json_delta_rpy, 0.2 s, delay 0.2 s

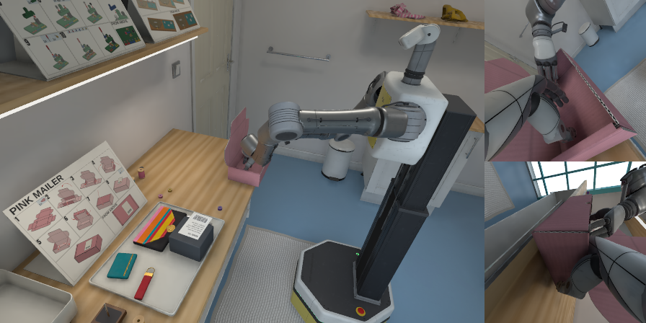R 651 -122 28, 75 -5 -66, 9 100 2, 24, tips 15 31 134, 25 71 136, 6 70 135, -11 71 131. L 629 50 38, 23 -1 -97, 1 100 -1, 54, tips 13 -16 134, 24 -86 135, 6 -87 136, -11 -87 131. Base. Camera 378 1204 851, 20 -81 -55, -96 -28 7

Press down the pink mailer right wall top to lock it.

{"right": {"position": {"x": 1.2, "y": 0.5, "z": 1.6}, "rotation": {"roll": 0.3, "pitch": 4.8, "yaw": 0.0}, "index": {"index_x": 0.1, "index_y": 0.1, "index_z": -1.1}, "middle": {"middle_x": 0.0, "middle_y": 1.6, "middle_z": 0.7}}, "left": {"position": {"x": 8.9, "y": 2.7, "z": 2.3}, "rotation": {"roll": 0.1, "pitch": -7.8, "yaw": -0.4}, "grip": 0.54}}
